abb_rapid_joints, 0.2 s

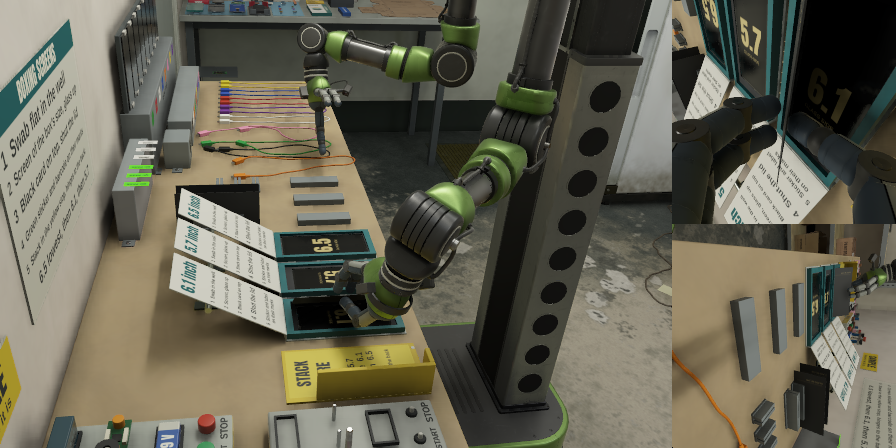R joints 24 -8 106 21 -109 -115, 368 -189 906, -9 89 -45, -5 45 89, 126, tips 0 -86 139, 12 84 140, -12 85 140. L joints 48 2 92 17 -90 -124, 419 402 858, 34 -72 -61, 0 65 -76, 5, tips 0 11 145, 12 -11 146, -12 -11 146. Torso joints 692. Base. Camera 590 1213 1463, -15 -85 -50, -99 15 5
T_ROB_R: MoveAbsJ [24.1,-7.7,106.3,21.2,-109.1,-114.6], vmax, fine, tool0;
T_ROB_R: g_MoveTo 126.1;
T_ROB_R: Set_thumb [0.0,-85.6,139.0];
T_ROB_R: Set_index [11.5,84.0,140.3];
T_ROB_R: Set_middle [-11.5,84.6,140.1];
T_ROB_L: MoveAbsJ [48.5,1.9,92.3,16.6,-89.5,-123.8], vmax, fine, tool0;
T_ROB_L: g_MoveTo 4.9;
T_ROB_L: Set_thumb [0.0,10.8,145.3];
T_ROB_L: Set_index [11.5,-10.8,146.3];
T_ROB_L: Set_middle [-11.5,-11.5,146.2];
Set_torso [691.9];
Set_base [0.0,0.0,0.0];

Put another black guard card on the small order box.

T_ROB_R: MoveAbsJ [24.1,-7.7,106.2,21.3,-109.1,-114.6], vmax, fine, tool0;
T_ROB_R: Set_thumb [0.0,-85.5,139.5];
T_ROB_R: Set_index [11.5,84.6,140.2];
T_ROB_R: Set_middle [-11.5,85.5,139.8];
T_ROB_L: g_MoveTo 12.5;
T_ROB_L: Set_thumb [0.0,15.7,145.3];
T_ROB_L: Set_index [11.5,-13.1,146.3];
T_ROB_L: Set_middle [-11.5,-13.7,146.3];
